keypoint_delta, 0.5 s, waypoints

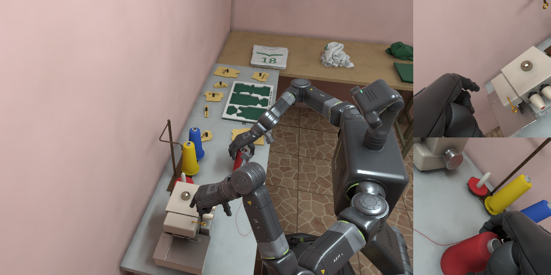R 161 1001 981, 0 100 0, -99 0 -11, 65, tips 15 7 125, 21 87 125, 4 87 126, -12 88 122, -27 89 109. L 6 782 539, 0 100 0, 97 0 -25, 72, tips 15 12 123, 15 -105 124, 6 -43 74, -10 -40 66, -21 -39 59. Base. Camera 1127, 0 67 74, 100 1 0

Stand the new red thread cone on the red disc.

R500500500487500499512500502t500508500i500491501m500490500r500490500l500489501 L500500500504500498496500501t500500500i500500500m500500500r500500499l500500500 B500500500
